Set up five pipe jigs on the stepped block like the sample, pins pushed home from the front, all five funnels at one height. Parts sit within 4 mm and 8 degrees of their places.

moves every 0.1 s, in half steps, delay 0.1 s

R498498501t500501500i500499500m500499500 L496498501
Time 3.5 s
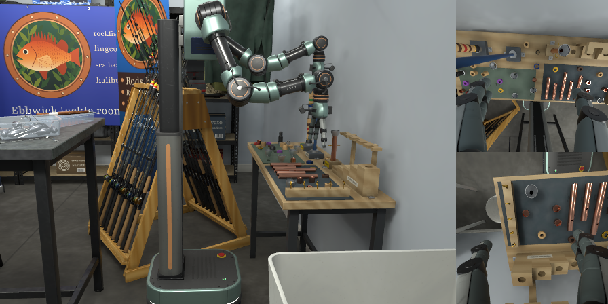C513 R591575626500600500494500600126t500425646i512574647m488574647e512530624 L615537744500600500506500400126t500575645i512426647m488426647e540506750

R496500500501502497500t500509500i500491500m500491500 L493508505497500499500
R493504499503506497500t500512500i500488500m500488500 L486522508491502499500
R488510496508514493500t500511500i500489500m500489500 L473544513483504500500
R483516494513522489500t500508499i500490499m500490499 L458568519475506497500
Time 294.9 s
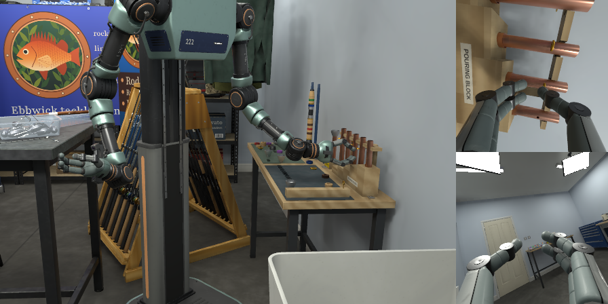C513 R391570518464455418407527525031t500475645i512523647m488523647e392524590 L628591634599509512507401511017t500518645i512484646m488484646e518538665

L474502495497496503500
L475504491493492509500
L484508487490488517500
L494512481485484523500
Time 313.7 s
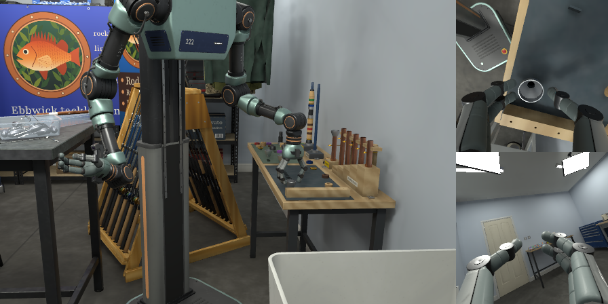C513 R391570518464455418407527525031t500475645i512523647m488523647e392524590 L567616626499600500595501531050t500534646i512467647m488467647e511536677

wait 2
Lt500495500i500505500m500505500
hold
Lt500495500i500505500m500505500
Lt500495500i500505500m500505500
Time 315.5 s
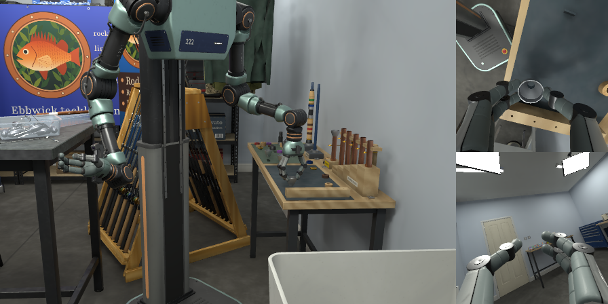C513 R391570518464455418407528525031t500475645i512523647m488523647e392524590 L568611625500600500595500531032t500524645i512475647m488476646e512535679

L568438475501494502500
L582440474501492502500
L587442476503492501500
L589440480503492501500
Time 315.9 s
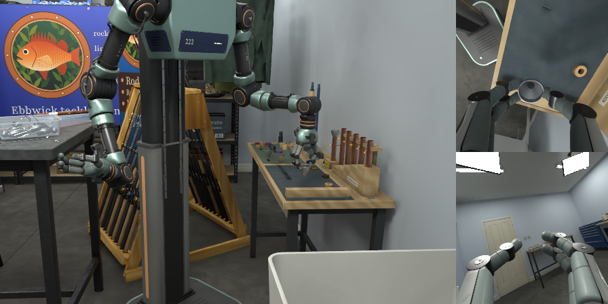C513 R391570518464455418407527525031t500475645i512523647m488523647e392524590 L581598621499600501594500535032t500524645i512475647m488476646e525535675

L587436480502492499500
L582436480499492498500
L581434476497492499500
L580428475497492499500
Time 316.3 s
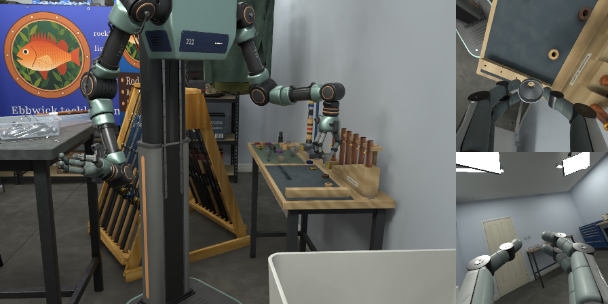C513 R391570518464455418407527525031t500475645i512523647m488523647e392524590 L601585616499600502591500541032t500524645i512475647m488476646e543532668

L576428474498492501500
L575428477500492500500
L580430485499490498500
L585438498499490498500
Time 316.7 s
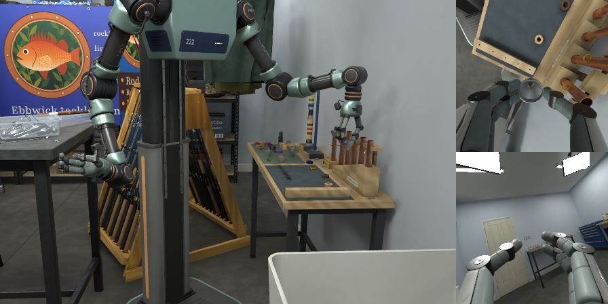C513 R391570518464455418407527525031t500475645i512523647m488523647e392524590 L618570610499600500588501547032t500524645i512475647m488476646e558525658

L585456514499490498500
L579476525501490497500
L562494525501494497500
L537502518
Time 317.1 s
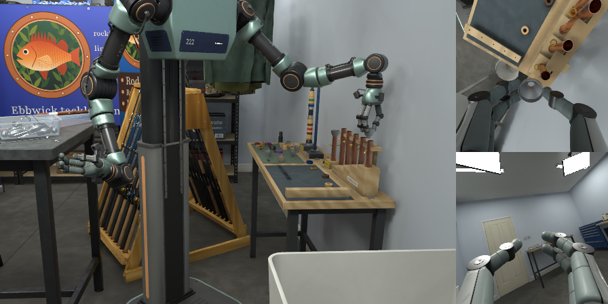C513 R392570518464455418407527525031t500475645i512523647m488523647e392524590 L637560612499600500584501554032t500524645i512475647m488476646e570515652

L516502507499498498500
L503500501
hold
hold
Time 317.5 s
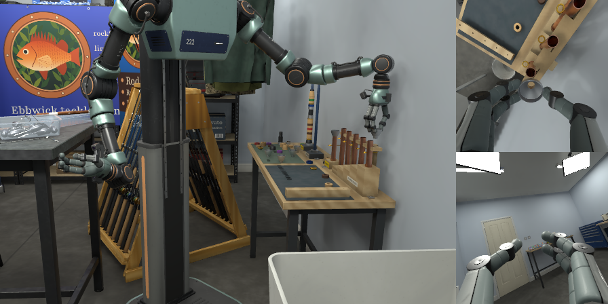C513 R392570518464455418407527525031t500475645i512523647m488523647e392524590 L643561614500600500584500555032t500524645i512475647m488476646e573512651

hold
L498498501
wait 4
L498496501
L498494501
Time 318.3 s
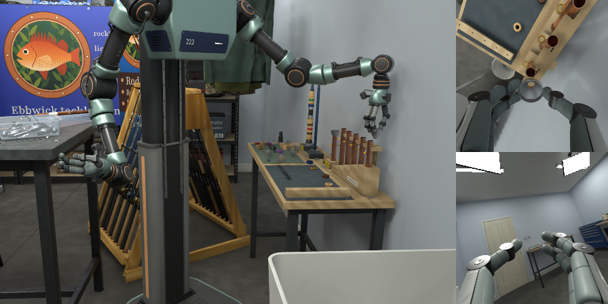C513 R391570518464455418407527525031t500475645i512523647m488523647e392524590 L643561614500600500584500555032t500524645i512475647m488476646e573512651

hold
hold
hold
L493500505
L488502509
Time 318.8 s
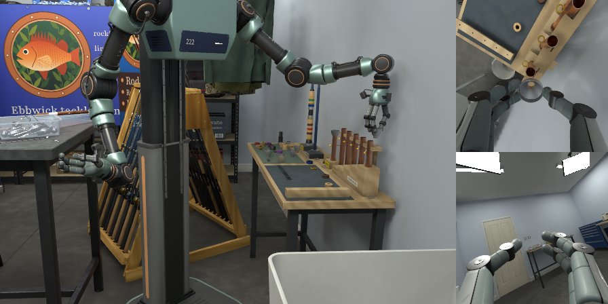C513 R392570518464455418407527525031t500475645i512523647m488523647e392524590 L643561614500600500584500555032t500524645i512475647m488476646e573512651

L484506515501500502500
L484510519
L489510515
L492510507
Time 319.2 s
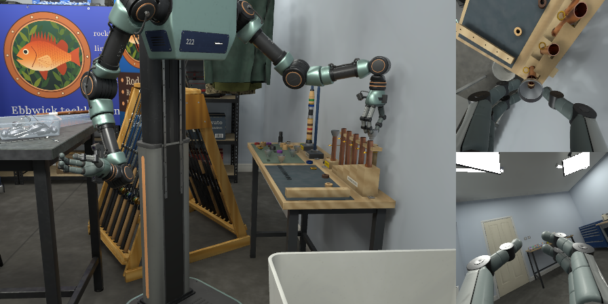C513 R391570518464455418407527525031t500475645i512523647m488523647e392524590 L640563617499600501584500555032t500524645i512475647m488476646e571513654

L494510502
L498512501
L498510501
L498504501
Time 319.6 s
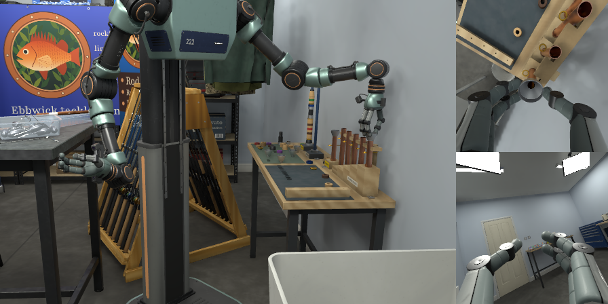C513 R391570518464455418407527525031t500475645i512523647m488523647e392524590 L640566618499600500584501555032t500524645i512475647m488476646e571514655

hold
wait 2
Lt500495499i500505499m500504499
L497498499t500501500i500501500m500501500
Lt500502500i500498500m500498500
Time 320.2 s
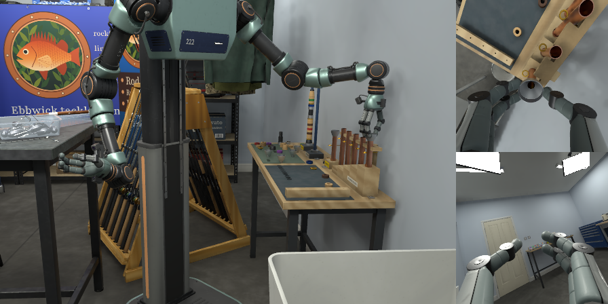C513 R391570518464455418407527525031t500475645i512523647m488523647e392524590 L640566618499600500584501555033t500525645i512475647m488476646e570514655

Lt500502500i500497500m500497500
Lt500503500i500496500m500496500
Lt500507500i500493500m500493500
Li500495500
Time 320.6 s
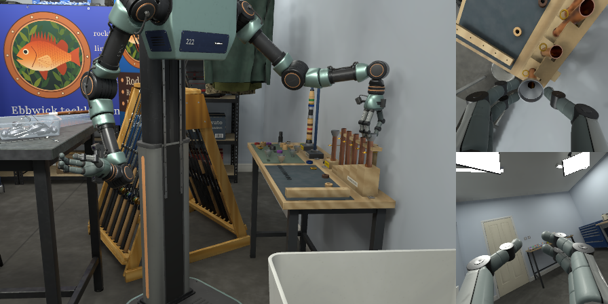C513 R391570518464455418407527525031t500475645i512523647m488523647e392524590 L640566618499600500584501555039t500528646i512471647m488472647e570514655

L496498501
hold
hold
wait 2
L498494501
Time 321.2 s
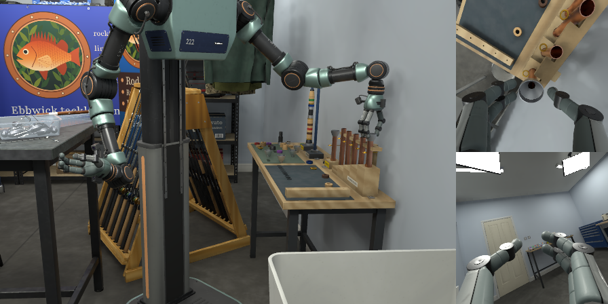C513 R391570518464455418407527525031t500475645i512523647m488523647e392524590 L640566618499600500584501555049t500534646i512467647m488467647e570515655

L498488501
L496474506
L493458516
L485450534
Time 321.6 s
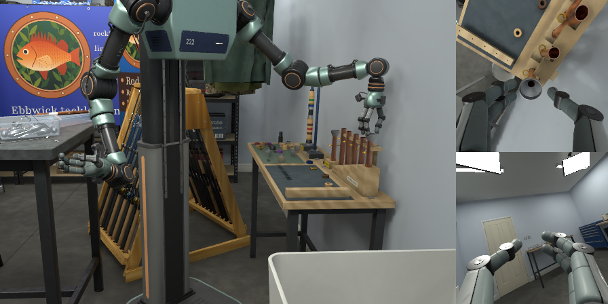C513 R392570518464455418407527525031t500475645i512523647m488523647e392524590 L639561619499600500584500555049t500534646i512467647m488467647e571514657

L473448556
L469458558
L475470545501500502500
L483482526
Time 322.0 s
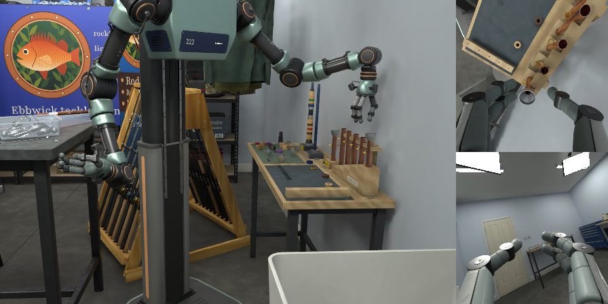C513 R391570518464455418407527525031t500475645i512523647m488523647e392524590 L635553629500600501584500555049t500534646i512467647m488467647e570512670

hold
hold
hold
hold
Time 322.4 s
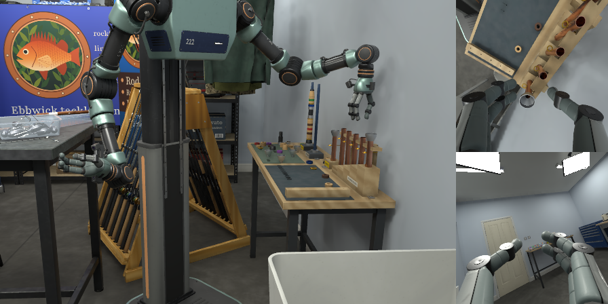C513 R391570518464455418407527525031t500475645i512523647m488523647e392524590 L633552631499600501584501555049t500534646i512467647m488467647e570511674

B499504504
B495514516
B490528533
B485541548
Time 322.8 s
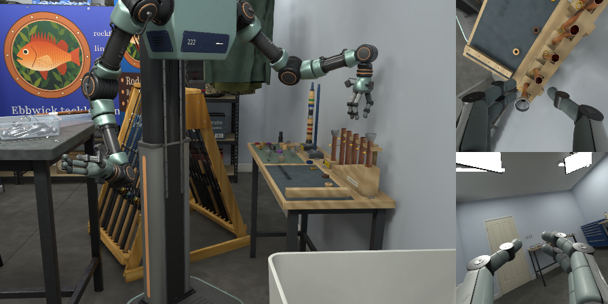C513 R398571518469455416406528521031t500475645i512523647m488523647e396524593 L634551644499600502581500559049t500534646i512467647m488467647e570511686

B483549556
B481553561
B482549557
B484544552
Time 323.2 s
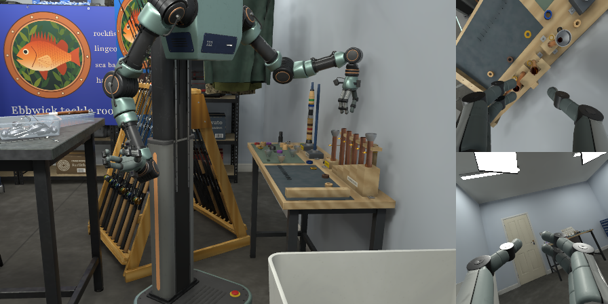C513 R424570533482454413404527506031t500475645i512523647m488523647e407524601 L637553693498600500571501571049t500534646i512467647m488467647e567511716

B488532538
B493518523
hold
hold
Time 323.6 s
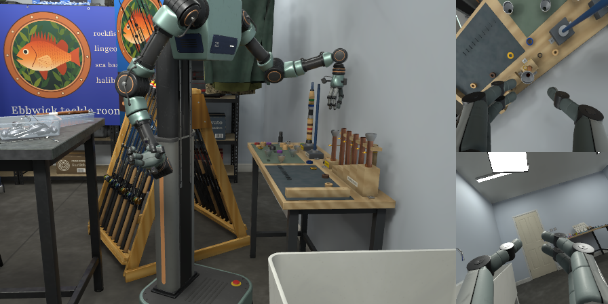C513 R437570542491454412404528496031t500475645i512523647m488523647e415524609 L633552723499600500563501577049t500534646i512467647m488467647e560511743

hold
hold
hold
hold
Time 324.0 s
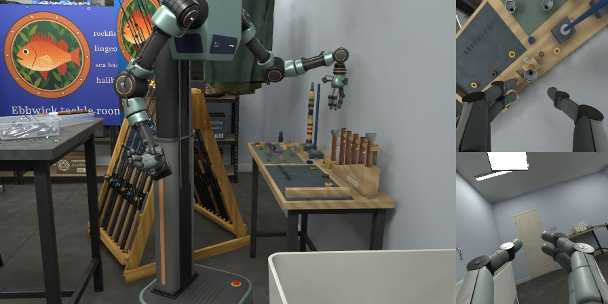C513 R437571539490455411404527496031t500475645i512523647m488523647e415524609 L634552719498600501563500577049t500534646i512467647m488467647e560511742

hold
hold
hold
hold
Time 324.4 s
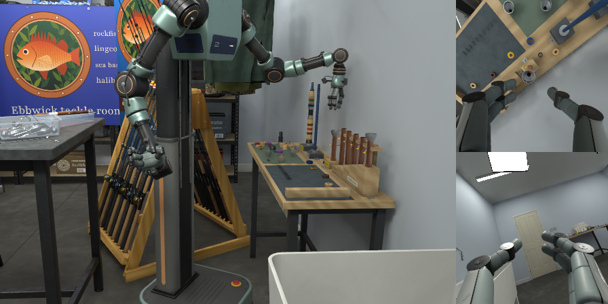C513 R437570541491455411404527496031t500475645i512523647m488523647e415524609 L634552721498600500563501577049t500534646i512467647m488467647e560511743

L487506501500496500500
L477516507501488502500
L459532510501480502500
L440546511503472501500
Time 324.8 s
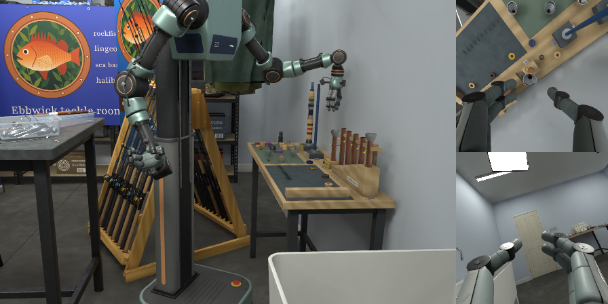C513 R437570540491455411404527496031t500475645i512523647m488523647e415524609 L631555721498600501558501581049t500534646i512467647m488467647e559511745

L430558513503468503500
L427566512503466503500
L431570515503464501500
L429576515502464499500
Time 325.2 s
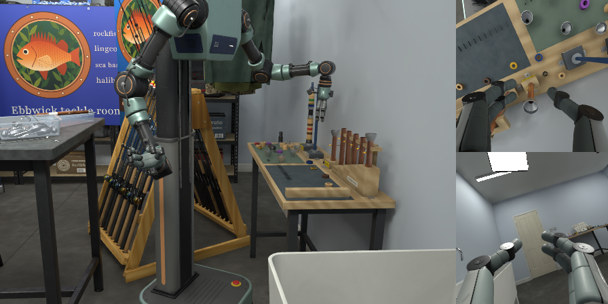C513 R437570540491455411404527496031t500475645i512523647m488523647e415524609 L613571725495600503533499594049t500534646i512467647m488467647e544513756

L431572517501466497500
L428572520501466497500
L428568518499466498500
L423568518499464498500
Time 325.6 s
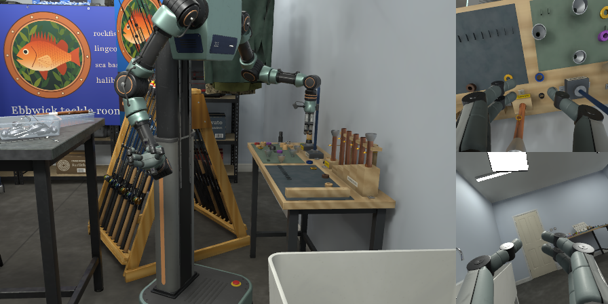C513 R437570540491455411404527496031t500475645i512523647m488523647e415524609 L600585729497600503511498599049t500534646i512467647m488467647e535512762

L424562520499464498500
L422562520499464498500
L425558521499466496500
L428552520499470496500
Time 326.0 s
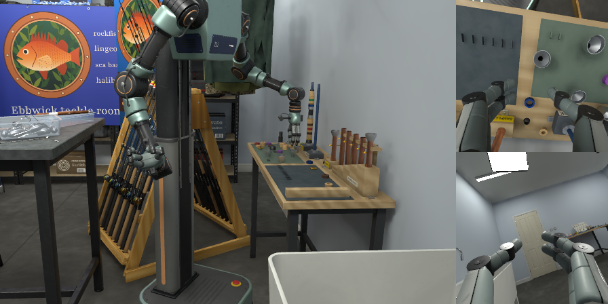C513 R437570540490455411404527496031t500475645i512523647m488523647e415524609 L581601734498600501480499598049t500534646i512467647m488467647e520509768

L446538515499478496500
L467520509499486498500
L484508504
L496502500500498500500
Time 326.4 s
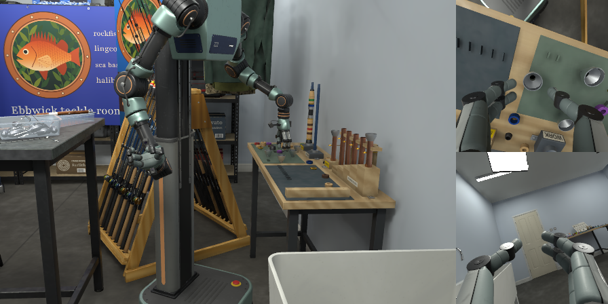C513 R436570540490455411404528496031t500475645i512523647m488523647e415524609 L573607737500600500469500595049t500534646i512467647m488467647e514508770

hold
hold
hold
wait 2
L504500499
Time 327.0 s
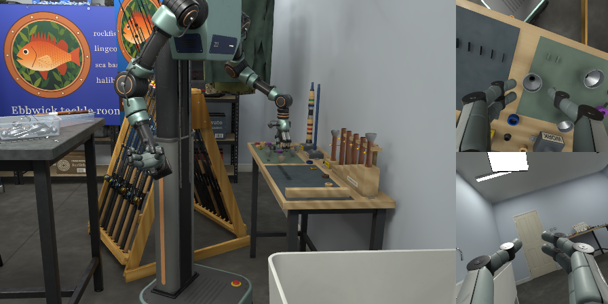C513 R437570540490455411404527496031t500475645i512523647m488523647e415524609 L573607737500600500468500595049t500534646i512467647m488467647e514507770

hold
hold
hold
L500504500
L500512500
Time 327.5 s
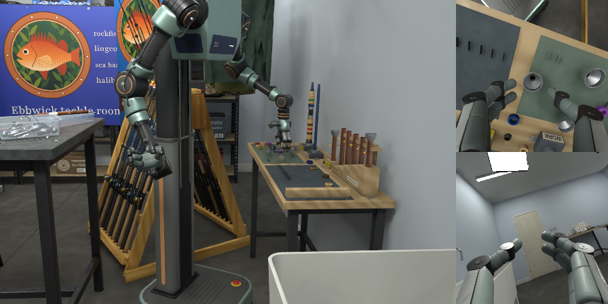C513 R437570540490455411404527496031t500475645i512523647m488523647e415524609 L573607736500600500468500595049t500534646i512467647m488467647e514508770

L500524500
L501530502
L500530500
L500526500
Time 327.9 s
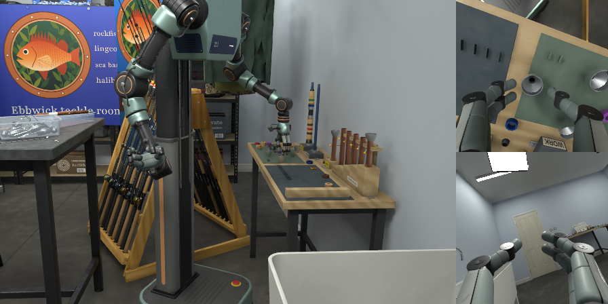C513 R437570540490455411404527496031t500475645i512523647m488523647e415524609 L574613737500600500468500595049t500534646i512467647m488467647e512514765

L500516500
L499508498
hold
hold
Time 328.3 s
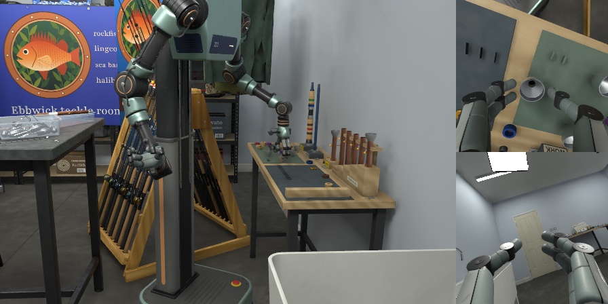C513 R437570540490455411404527496031t500475645i512523647m488523647e415524609 L573617737500600500468500595049t500534646i512467647m488467647e511516763

hold
Lt500495500i500505500m500505500
hold
Lt500495500i500505500m500505500
Lt500495500i500505500m500505500
L500500500t500495500i500505500m500505500
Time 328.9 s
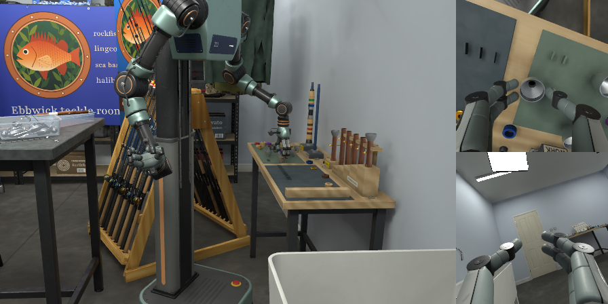C513 R437570540490455411404527496031t500475645i512523647m488523647e415524609 L573616737500600500468500595041t500529646i512471647m488471647e511516763

Lt500495500i500505500m500505500
Lt500499500i500501500m500505500
Lm500505500
Lt500498500i500502500m500501500
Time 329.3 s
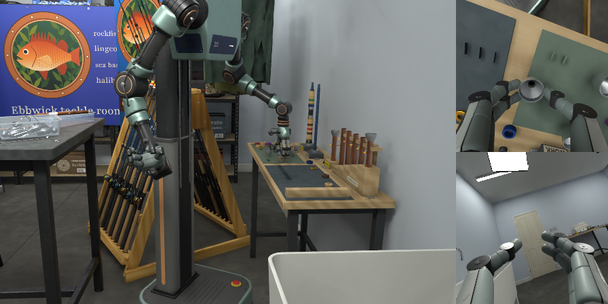C513 R437570540490455411404527496031t500475645i512523647m488523647e415524609 L573617737500600500468500595034t500526646i512474647m488476647e511516763

Lt500493498i500505499m500502499
Lt500489497i500508498m500505498
Lt500490497i500507498m500505498
L500494500i500508498
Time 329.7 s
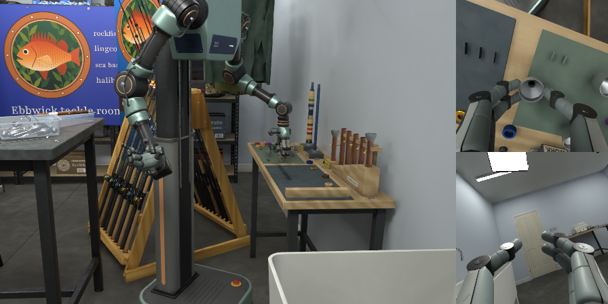C513 R437570540490455411404527496031t500475645i512523647m488523647e415524609 L573617737500600500468500595032t500525646i512475647m488477647e511516763

L500488500m500505499
L502476495m500506499
L504460490500498500500
L515452473500490500500
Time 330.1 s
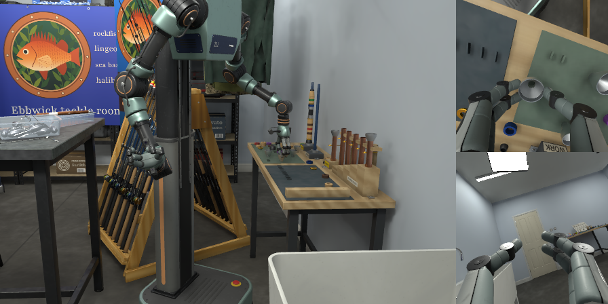C513 R437570540490455411404527496031t500475645i512523647m488523647e415524609 L574614737500600500468500595032t500525645i512475647m488477646e512514764

L529456450501482502500t500490497m500506498
L543460429500474504500i500509497
L551460417500470504500
L557458411499468503500
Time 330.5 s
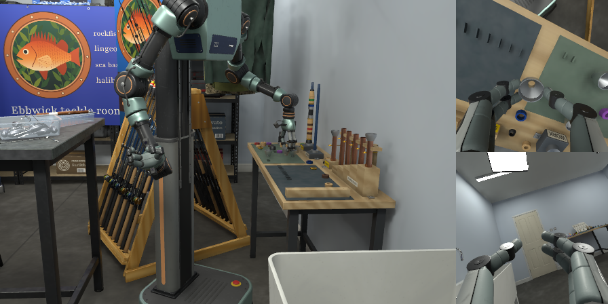C513 R436570540490455411404528496031t500475645i512523647m488523647e415524609 L579605727499600500457500590032t500525645i512475647m488478646e516516762

L559458410498466501500i500509498m500506498
L558458412498466501500t500489497
L555458416498466501500m500507498
L554456414498466501500
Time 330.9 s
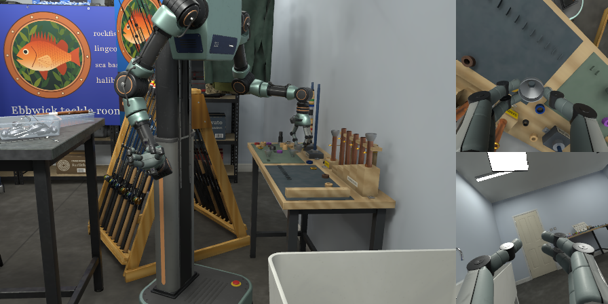C513 R437570540490455411404527496031t500475645i512523647m488523647e415524609 L592596707497600498435500576032t500525645i512475647m488478646e524528745

L551454413498468501500i500510497
L546450411500468500500
L542450410501468502500
L539448409501468502500
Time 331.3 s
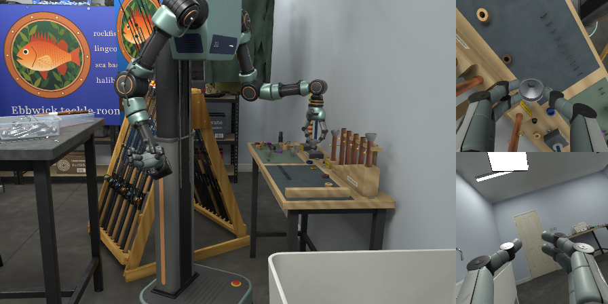C513 R437570540491455411404527496031t500475645i512523647m488523647e415524609 L603586688497600497418500557031t500525645i512475647m488478646e534534724

L535446411501470502500
L538444412501470502500
L542444412503468501500
L547448417503470501500
